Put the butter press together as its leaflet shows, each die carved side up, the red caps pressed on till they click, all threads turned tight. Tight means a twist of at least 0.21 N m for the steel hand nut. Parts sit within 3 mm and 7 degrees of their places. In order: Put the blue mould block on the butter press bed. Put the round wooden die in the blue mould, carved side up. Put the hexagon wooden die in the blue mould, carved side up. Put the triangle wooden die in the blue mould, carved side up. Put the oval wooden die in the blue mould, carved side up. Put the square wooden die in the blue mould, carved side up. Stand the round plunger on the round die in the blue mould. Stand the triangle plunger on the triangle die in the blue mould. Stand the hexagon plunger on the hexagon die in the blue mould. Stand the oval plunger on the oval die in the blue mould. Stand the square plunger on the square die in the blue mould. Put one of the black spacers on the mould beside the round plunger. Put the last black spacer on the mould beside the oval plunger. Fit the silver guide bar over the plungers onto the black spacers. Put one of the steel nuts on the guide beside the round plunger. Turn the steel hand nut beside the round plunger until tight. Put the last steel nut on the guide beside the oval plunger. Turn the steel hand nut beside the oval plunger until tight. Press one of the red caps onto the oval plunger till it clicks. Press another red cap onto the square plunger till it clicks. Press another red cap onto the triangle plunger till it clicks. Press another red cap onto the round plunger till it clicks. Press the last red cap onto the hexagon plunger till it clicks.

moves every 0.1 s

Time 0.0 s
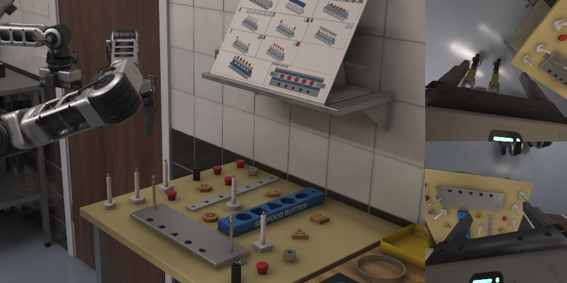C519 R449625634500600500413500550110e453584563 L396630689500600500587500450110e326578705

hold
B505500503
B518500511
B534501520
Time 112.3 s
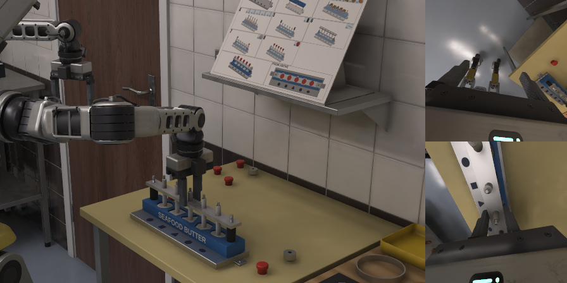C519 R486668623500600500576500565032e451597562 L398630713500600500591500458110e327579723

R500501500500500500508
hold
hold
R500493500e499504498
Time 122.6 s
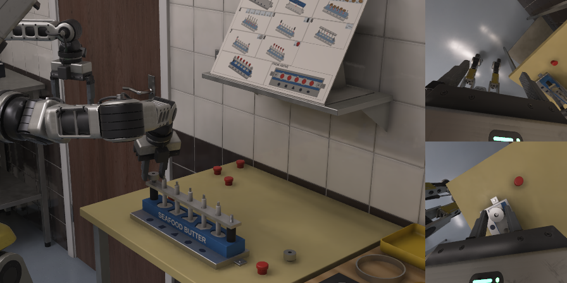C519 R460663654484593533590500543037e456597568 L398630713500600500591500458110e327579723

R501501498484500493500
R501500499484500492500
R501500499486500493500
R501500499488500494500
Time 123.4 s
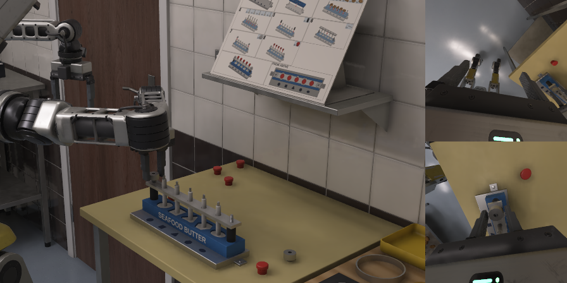C519 R461663653500600500569500573037e467606581 L398630713500600500591500458110e327579723

R500500500500454500500
R500500500500454500500
R500500500500464500500
R500500500500482500500
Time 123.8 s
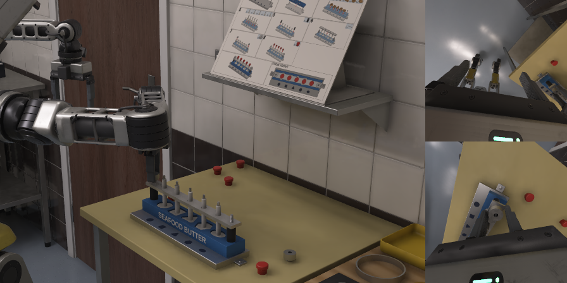C519 R461663653500600500512500599037e467606581 L398630713500600500591500458110e327579723

hold
hold
R500500500500501500463
hold
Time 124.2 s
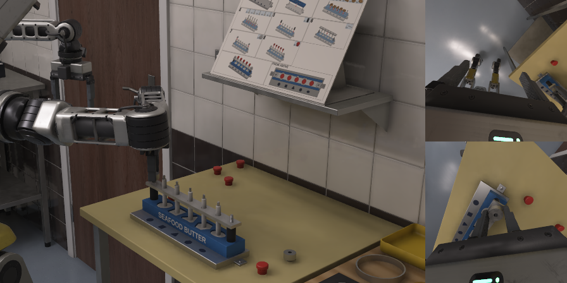C519 R461663653500600500508500600032e467606581 L398630713500600500591500458110e327579723

hold
hold
R500500500500511500500
R500501500500532500500
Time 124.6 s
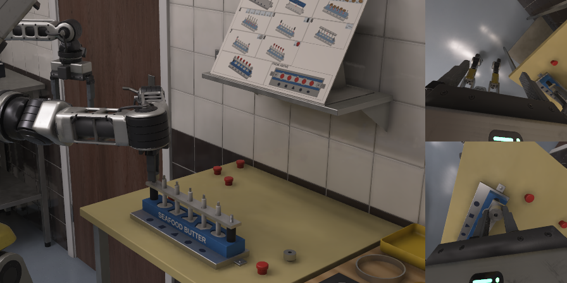C519 R461663653500600500521500598028e467606581 L398630713500600500591500458110e327579723

R500501500500547500500
R500501500500551500500
R500501500500551500500
R500501500500551500500e501504500
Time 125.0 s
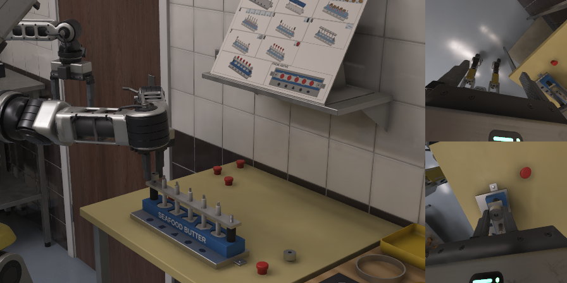C519 R461663653500600500583500556027e467605581 L398630713500600500591500458110e327579723

R500501500500551500500
R500501500500551500500
R500501500500551500500
R500501500500552500500
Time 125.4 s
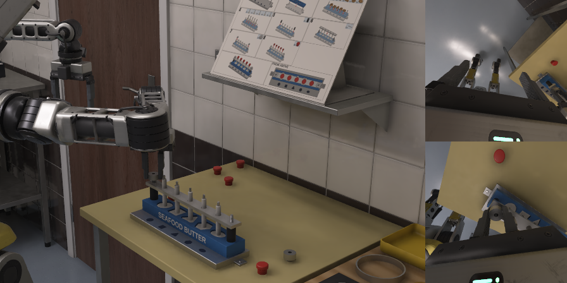C519 R461663653500600500600500493027e467606581 L398630713500600500591500458110e327578723

R500501500501552500500
R500501500501551500500
R500501500500551500500
R500501500500551500500
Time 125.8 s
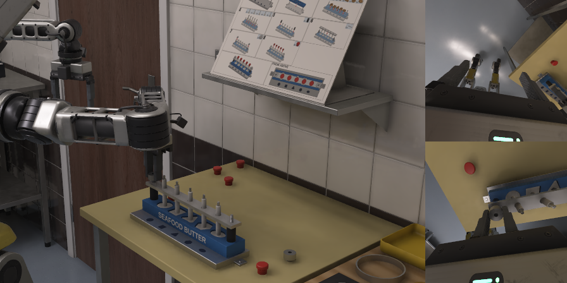C519 R461663653500600500559500419027e467606581 L398630713500600500591500458110e327578723

R500501500500551500500
R500501500500552500500
R500501500500552500500
R500501500500551500500
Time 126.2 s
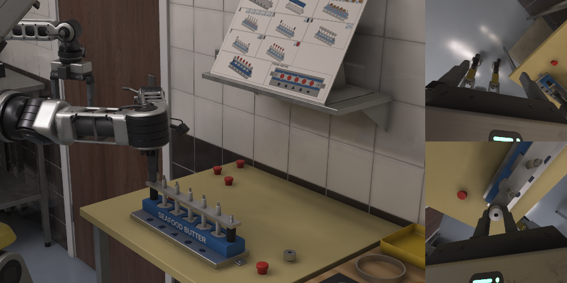C519 R461663653500600500495500400027e467605581 L398630713500600500591500458110e327578723

R500501500500551500500
R500501500500551500500
R500501500500552500500
R500501501500552500500
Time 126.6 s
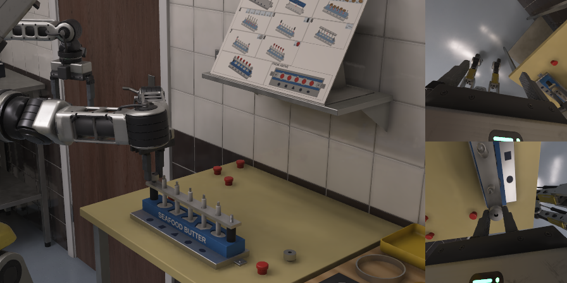C519 R461664653500600500421500439027e467605581 L398630713500600500591500458110e327578723

R500501501500540500500
R500501501501519500500e500504500
hold
hold
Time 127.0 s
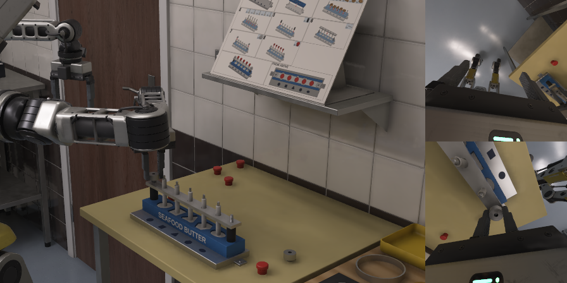C519 R461664653500600500407500462027e467606581 L398630713500600500591500458110e327579723

hold
R500501500500500500510
hold
hold
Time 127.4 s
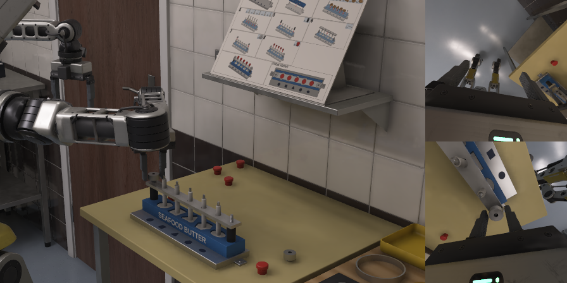C519 R461664653500600500407500463037e467606581 L398630713500600500591500458110e327578723

hold
R500499500500487500500
R500499500500466500500
R500499500500452500500
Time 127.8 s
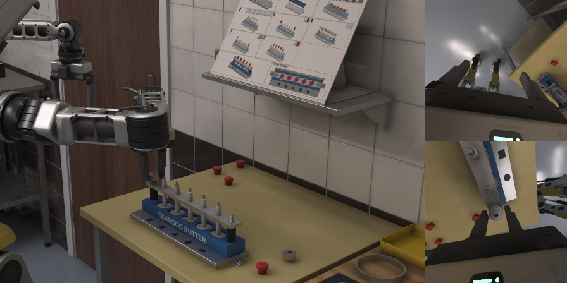C519 R461664653500600500419500442037e467606581 L398630713500600500591500458110e327578723

R500500500500447500500
R500500500500446500500
R500500501501446500500
R500500500500447500500
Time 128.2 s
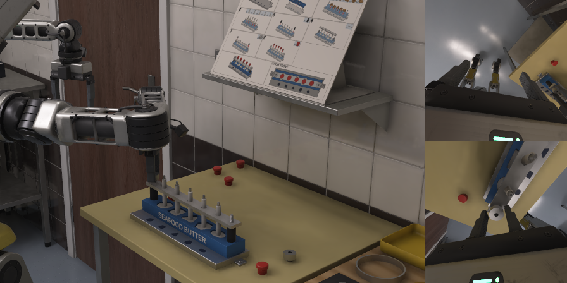C519 R461664653500600500495500400037e467606581 L398630713500600500591500458110e327578723

R500500500500447500500
R500500500500446500500
R500500500500446500500
R500500500500447500500
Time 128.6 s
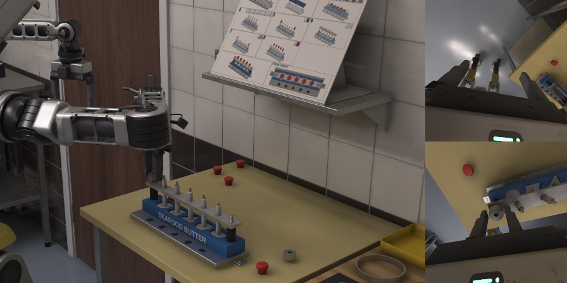C519 R461664653500600500569500427037e467606581 L398630713500600500591500458110e327578723

R500500500500447500500
R500500500500446500500
R500500500500446500500
R500500500500447500500
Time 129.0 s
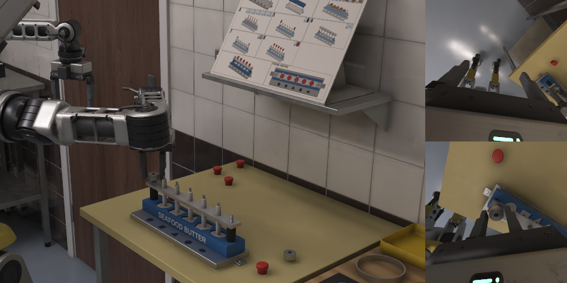C519 R461664653500600500600500499037e467606581 L398630713500600500591500458110e327578723

R500500500500447500500
R500500500500446500500
R500500500500446500500e500502498
R500500500500447500500
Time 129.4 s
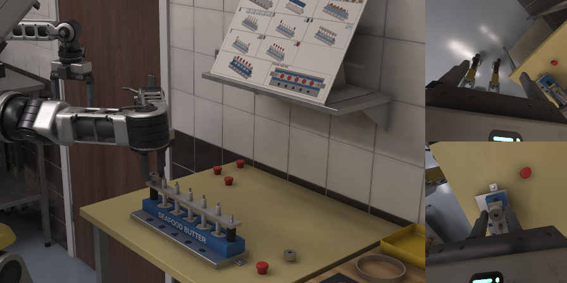C519 R461664653500600500570500571037e467606581 L398631713500600500591500458110e327579723

R500500500500447500500
R500500500500446500500
R500500500500446500500
R500500500500447500500
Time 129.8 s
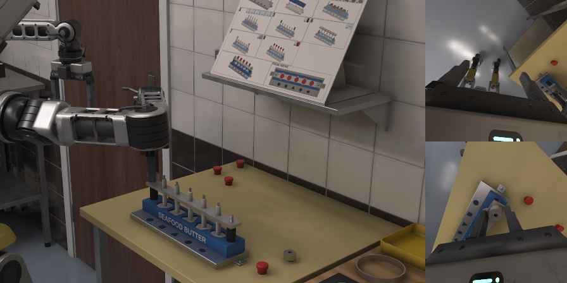C519 R461664653500600500497500600037e467606581 L398630713500600500591500458110e327579723

R500500500500447500500
R500500500500446500500
R500500500500446500500
R500500500500459500500
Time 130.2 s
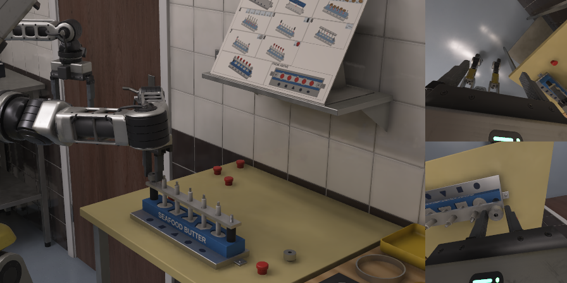C519 R461664653500600500427500569037e466605581 L398630713500600500591500458110e327579723

R500500500500480500500
hold
hold
R500500500500500500463
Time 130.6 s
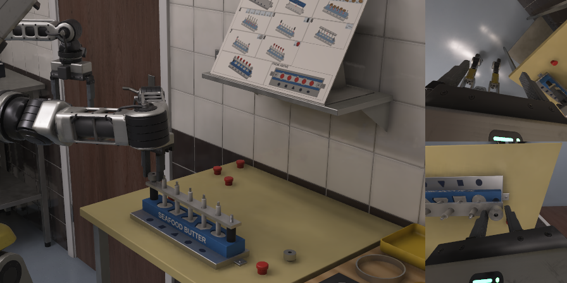C519 R461663653500600500421500561036e466605581 L398630713500600500591500458110e327579723

hold
hold
hold
R500500500500512500500
R500500500500533500500
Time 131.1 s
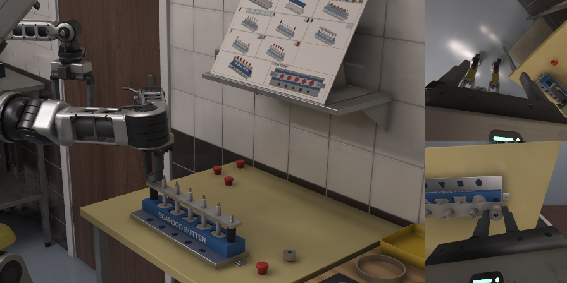C519 R461663653500600500425500566029e466605581 L398630713500600500591500458110e327579723

R500500500500548500500e501505502
R500500500500553500500
R500500500500553500500
R500500500500553500500
